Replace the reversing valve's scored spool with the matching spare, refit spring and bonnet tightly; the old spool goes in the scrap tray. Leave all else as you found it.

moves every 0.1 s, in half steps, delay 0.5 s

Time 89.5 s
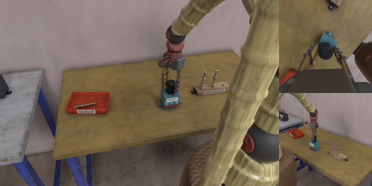C541 R537667452500600500582500442055e560528378

R502498499500388500500
R502496499501388502500
R502496499501388502500
R503496497501386502500
R503498497500386500500
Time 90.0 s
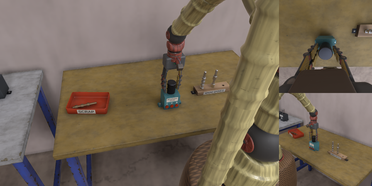C541 R537667452500600500591500541055e560527379

R502496499500388500500
R502496499498388501500
R503498497500388503500
R504498499500388503500
R503498497501386502500
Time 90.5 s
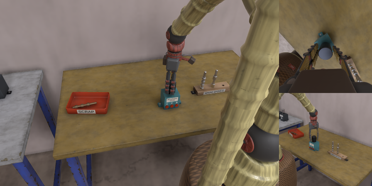C541 R537667452500600500520500598055e560527379

R502496499501388502480
R502498499500402500500
R502496499500424500500
R503498497500456500500
R503496497500490500500
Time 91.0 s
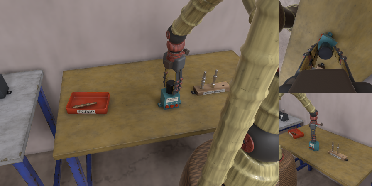C541 R537667452500600500426500567055e560527379

R503496497500528500500
R503496497500562500500
R503496497500588500500
R503496497500604500500
R503496497500612500500
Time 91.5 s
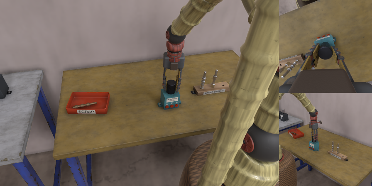C541 R537667452500600500400500507045e559527379

R503496497499612498500
R503496497499612498500
R502496499499614498500
R502496499499614498500
R502496499499612498500
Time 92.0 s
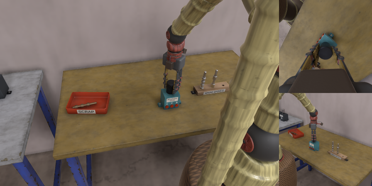C541 R537667452500600500435500576044e560527379

R502496499499612498500
R502496499499612498500
R502496499499614498500
R502496499500614500500
R502496499500614500500
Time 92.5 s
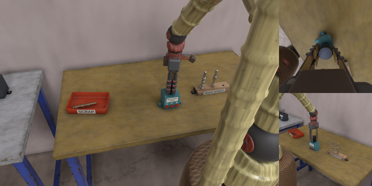C541 R537668452500600501533499594044e559526379

R502496499500612500500
R502496499500612497500
R502496499500612497500
R502496499500614497500
R502496499500614497500
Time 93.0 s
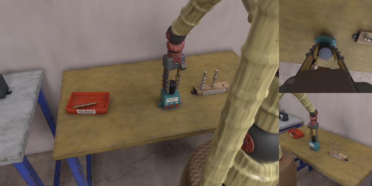C541 R537668452500600500598500518044e559526380

R503496500499612498500
R503496500497612497500
R503496500497614497500
R503496500497614497500
R503496500496612498500
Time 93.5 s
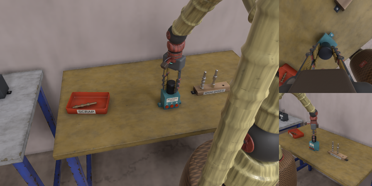C541 R537668452499600501565501424044e559526380

R503496500497610500500
R503496500497598500500
R503496500497578500500
R503496500497544500500
R504496499498516501500
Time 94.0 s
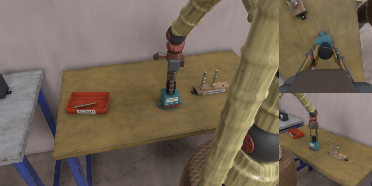C541 R537668452500600501478501403044e559526380

hold
hold
R504496499498500501511
hold
hold
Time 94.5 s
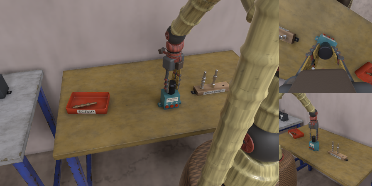C541 R536668452501600500422501438044e559526380

hold
R502496499
hold
R500498497500494500500
R503498497500468500500
R503498497501438502500
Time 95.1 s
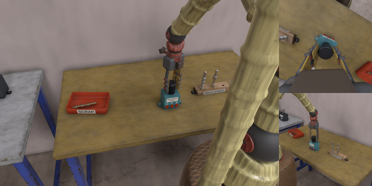C541 R537668452500600500421500438056e559526380

R502496499500412503500
R502496499498396501500
R503496500500390500500
R504498499501388502500
R503496497500388503500
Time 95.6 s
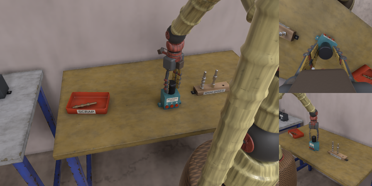C541 R537668452500600500438500422055e559526380

R503496497498388501500
R502498499500386500500
R502498499501386502500
R502496499500388503500
R504496499500388503500
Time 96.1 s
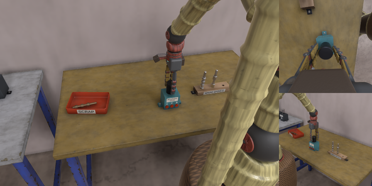C541 R537668452500600500532500405055e559526380

R504498499500386500500
R502498499500386500500
R502496499501388502500
R502496499500388503500
R503496497500388500500
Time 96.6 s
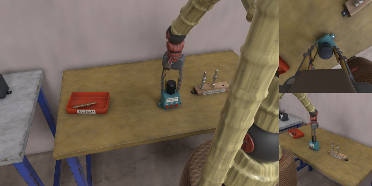C541 R537667452500600500595500470055e559525380

R503498500500388500500
R503496500501386502500
R502496499500386503500
R503496497500388503500
R503498497500388500500
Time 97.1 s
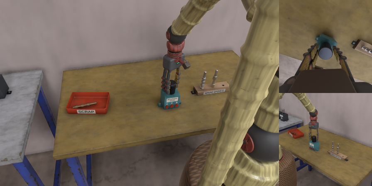C541 R537668452500600500574500567055e559525380

R502498499501388502500
R502496499501386502500
R502496499501386502500
R503496497500390500480
R503498497500404500500
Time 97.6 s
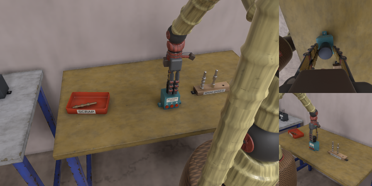C541 R537668452500600500479500598055e559525381

R503498500498422501500
R502498499498456501500
R502496499501490502500
R503496497500528500500
R503496497500560500500
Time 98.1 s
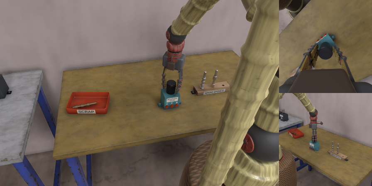C541 R537668452500600500403500525055e559525381

R503496497500588500500
R503496497502606499500
R503496497499612498500
R503496497499612498500
R502496499499612498500
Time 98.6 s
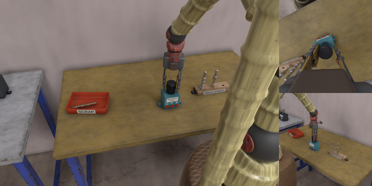C541 R537668452500600500404500527045e559525381

R502496499499614498500
R502496499499614498500
R502496499499612498500
R502496499499612498500
R502496499500614500500
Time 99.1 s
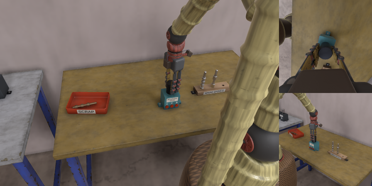C541 R537668452500600501471499596044e559525381

R502496499500614500500
R502496499500612500500
R502496499500612500500
R502496499500614500500
R502496499499614498500
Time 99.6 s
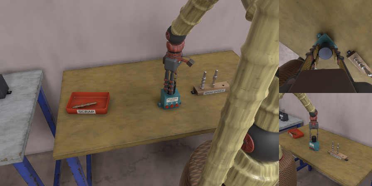C541 R537668452500600500569499573044e559525381

R502496499499612498500
R503496500500612497500
R503496500500614497500
R503496500500614497500
R503496500497612497500
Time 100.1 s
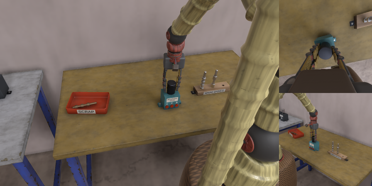C541 R537668452500600500597500477044e559525381

R503496500497612497500
R503496500497612497500
R503496500497612497500
R503496500497610500500
R504496499497598500500
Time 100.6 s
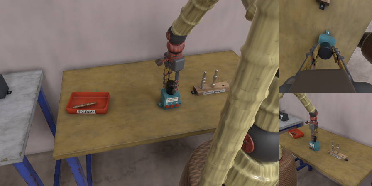C541 R537668452499600501529501404044e559525381

R504496499498578501500
R504496499498546501500
hold
hold
hold
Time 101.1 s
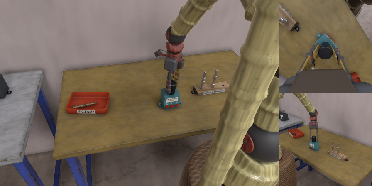C541 R536668452500600501442501419044e559525381

R504496499498500501511
hold
hold
hold
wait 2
R500498497500484500500
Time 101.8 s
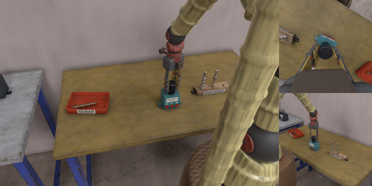C541 R536668452500600500421500438044e559525381

R500498497500456500500
R502498499500430500500
R503496497500408500500
R503496497500398503500
R503496497500394503500
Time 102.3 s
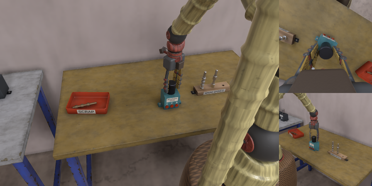C541 R537668453500600500422500437055e559525382

R504498499500402500480
R503498500500416500500
R502496499498442501500
R502496499500474500500
R503498497500506500500
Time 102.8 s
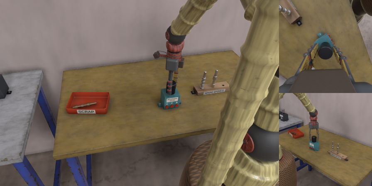C541 R537668452500600500486500401055e559525382

R503498497500534500500
R503498500500552500500
R502498499500558500500
R502498499500556500500
R502498499500552500500
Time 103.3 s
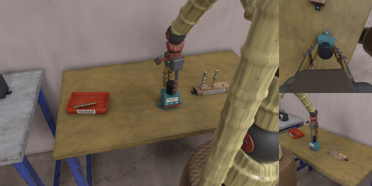C541 R537668452501600500538500408051e558525382

R502498499502548499500
R503498500502544499500
R503498500502542499500
R503498500502540499500
R502498499502528499500
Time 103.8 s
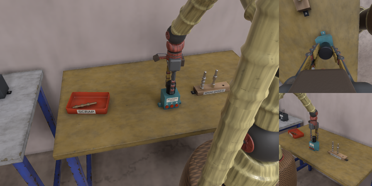C541 R537668452500600499492499400044e559525382

R502498499502512499500
hold
hold
R503498500502522499500
R503498500502544499500
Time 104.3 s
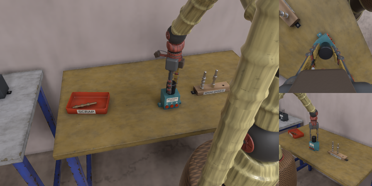C541 R537668452500600499454499411044e559525382

R502498499502554499500
R502498499500550497500
R502498499500532497500
hold
hold
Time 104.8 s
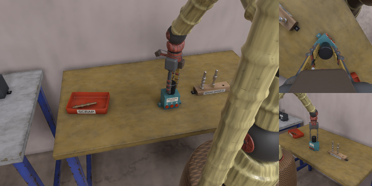C541 R537668452500600500447499415044e559525382

hold
R502498499502500499511
hold
hold
hold
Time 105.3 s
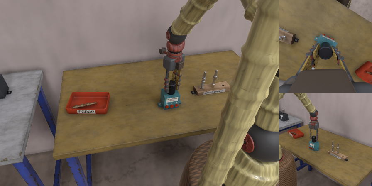C541 R537668452499600500421499438044e559525382

hold
R503496497
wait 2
R503498500500486500500
R503498500500462500500
R502496499498436501500
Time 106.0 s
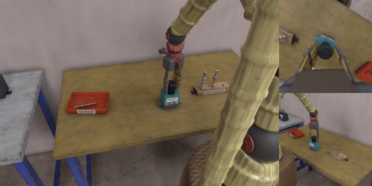C541 R536668452500600500422500438055e559525382

R503496497498416501500
R503496497501404502500
R503498497501400502500
R502496499500408500479
R503496500498424501500
